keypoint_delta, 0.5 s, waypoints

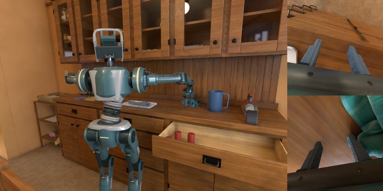R 414 394 1454, -7 100 -3, 86 8 50, 56. L -400 302 1558, 0 100 0, -89 0 45, 56. Base. Camera 599, -1 20 98, 100 3 0

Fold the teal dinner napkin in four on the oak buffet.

R501502500499501502500500500 L500500500 B500500500
